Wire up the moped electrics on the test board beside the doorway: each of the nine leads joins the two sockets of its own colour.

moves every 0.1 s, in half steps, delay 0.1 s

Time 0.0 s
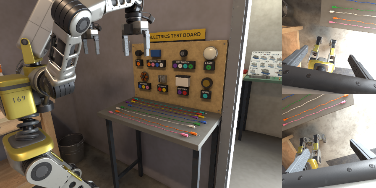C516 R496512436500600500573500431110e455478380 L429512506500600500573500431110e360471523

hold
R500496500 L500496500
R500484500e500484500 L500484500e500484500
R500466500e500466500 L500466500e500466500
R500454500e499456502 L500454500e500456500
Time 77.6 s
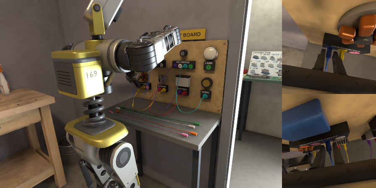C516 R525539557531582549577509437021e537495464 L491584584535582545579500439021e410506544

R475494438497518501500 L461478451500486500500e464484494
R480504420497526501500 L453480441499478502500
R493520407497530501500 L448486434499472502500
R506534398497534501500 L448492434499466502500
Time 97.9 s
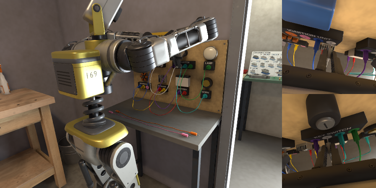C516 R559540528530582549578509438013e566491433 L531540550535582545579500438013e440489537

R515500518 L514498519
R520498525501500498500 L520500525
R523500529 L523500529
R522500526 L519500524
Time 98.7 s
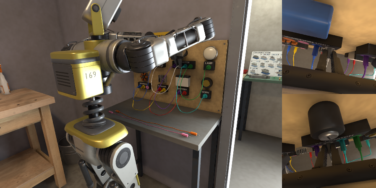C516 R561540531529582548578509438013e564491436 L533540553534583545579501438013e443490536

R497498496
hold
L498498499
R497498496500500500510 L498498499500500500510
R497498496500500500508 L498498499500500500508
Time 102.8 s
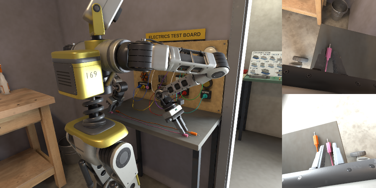C516 R550608438544582464437500422021e573524419 L444608521455582536563500578021e423524543

R500514500 L500514500
R500506500 L500506500
R500502500 L500502500
hold
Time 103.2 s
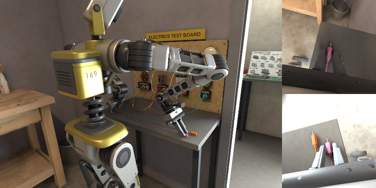C516 R550611438544582464437500422021e572526419 L444611521455582536562500579021e424526542

R500500500500500500479 L500500500498500499479
hold
L500500500500500500500
hold
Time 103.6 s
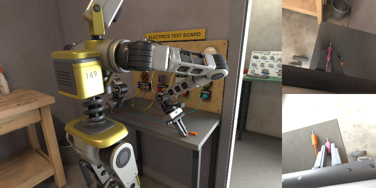C516 R550611438544582464437500422013e572526419 L444611521455582535562500579013e423526542

hold
hold
R496484511501494498500 L504486505500506500500
R491468525502486497500 L509472509503512499500
R482456540502480497500 L513460514504518497500
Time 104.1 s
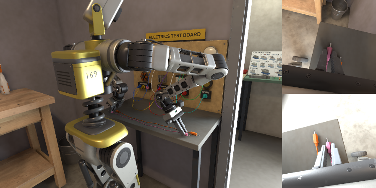C516 R549608440547582467441502419013e572525421 L445608522457582538565499576013e423524543

R476450555503476495500 L516456516504522497500
R472442571505472496500e480470560 L520454518504524497500
R468438578506470497500e477462562 L523456520505528496500
R465436583507468495500 L527460522505530496500
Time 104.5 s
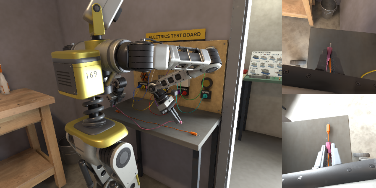C516 R544597452554581478456505410013e570521429 L448599526465582546576496565013e423519544

R464436585507464495500 L526464524505532496500
R463438587508464498500e470448554 L529468526503532495500e492462502
R461438586508464498500e465436551 L534470526504534493500
R461438586510464499500e466440541 L537474528502536492500
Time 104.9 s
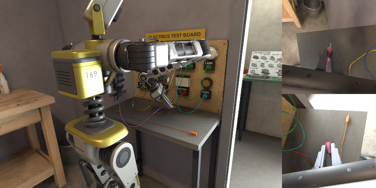C516 R536583471559580498481512403013e564511442 L454592531481581555589491544013e421511544

R461438586510462499500e470450529 L539478529501536494500e461490504
R462438589509462500500 L541480530501536494500
R460438588509464500500 L542484531502536492500e459494500
R461438586509464500500 L545486534502538492500e455498498
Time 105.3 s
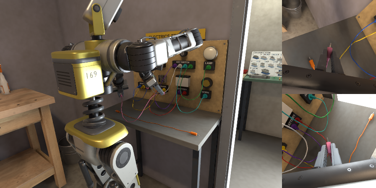C516 R527570490557580520509518402013e557500449 L463587537501581558597486518013e415507544

R461438586509462500500 L548488536499538493500e459500495
R460440588510462503500 L551490535499538493500e463498496
R462440589510464503500 L553492536498538495500e468502496
R462442589510464503500 L555494537498538495500e472506496
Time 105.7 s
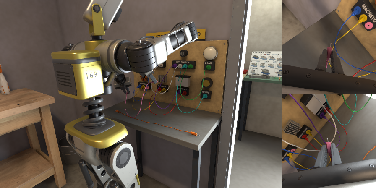C516 R519556509548578540535525410013e552492452 L474585545521581555598481490013e406506544

R463444591507464504500 L555496537498536495500e483500497
R466446593507464504500 L555498537498536495500
R471450596507466504500 L554498539498534495500e498504499
R481458599504468505500 L553498541500532496500e502506501
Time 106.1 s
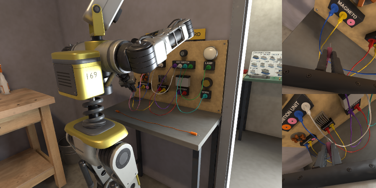C516 R511544529533577555557530423013e549489454 L486584553538580546591477465013e403506543

R490468600504470505500 L551502540499530497500
R505484594502474505500 L548504541499526497500
R516498582500478504500 L545504543499522497500
R521506565501484503500 L539504540499518497500
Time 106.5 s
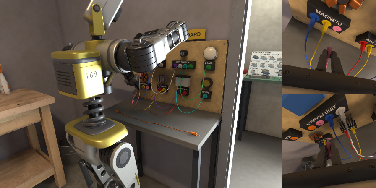C516 R510538550518577561570534437013e544491458 L497584562548580536581475447013e406507544

R522508547501490503500 L532504534498512499500
R516506525499494502500 L516502520500506500500
R505504507500498500500
L500498500
